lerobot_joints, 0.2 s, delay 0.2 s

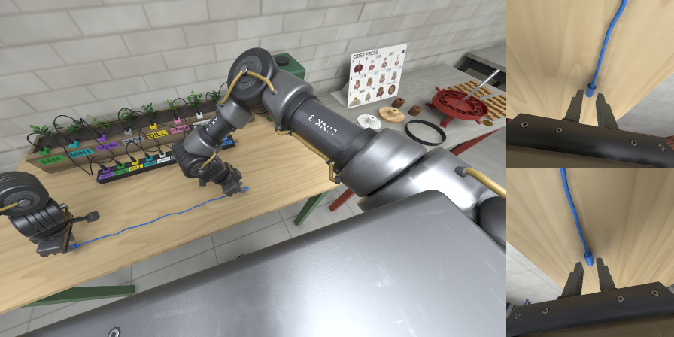R joints 94 -16 -129 92 -74 9 -78, 431 -73 38, 2 -42 -91, 100 5 0, 25. L joints 96 55 -132 110 -74 -23 -121, 402 524 38, -2 42 -91, -100 -5 0, 24. Torso joints 753. Base. Camera 117 -22 636, 53 -17 -83, -31 -95 0
{"right_j1.pos": 94.4, "right_j2.pos": -15.5, "right_j3.pos": -129.3, "right_j4.pos": 91.8, "right_j5.pos": -74.0, "right_j6.pos": 8.8, "right_j7.pos": -78.3, "right_grip.pos": 23, "left_j1.pos": 95.7, "left_j2.pos": 55.2, "left_j3.pos": -132.2, "left_j4.pos": 109.6, "left_j5.pos": -74.5, "left_j6.pos": -22.9, "left_j7.pos": -121.0, "left_grip.pos": 22, "t1.pos": 752.7, "forward.pos": 0.0, "left.pos": 0.0, "turn_left.pos": 0.0}

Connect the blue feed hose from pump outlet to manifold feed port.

{"right_j1.pos": 91.7, "right_j2.pos": -15.9, "right_j3.pos": -131.0, "right_j4.pos": 89.3, "right_j5.pos": -72.9, "right_j6.pos": 7.5, "right_j7.pos": -79.2, "right_grip.pos": 23, "left_j1.pos": 92.6, "left_j2.pos": 54.2, "left_j3.pos": -132.3, "left_j4.pos": 107.0, "left_j5.pos": -72.2, "left_j6.pos": -23.9, "left_j7.pos": -122.1, "left_grip.pos": 22, "t1.pos": 752.7, "forward.pos": 0.0, "left.pos": 0.0, "turn_left.pos": 0.0}
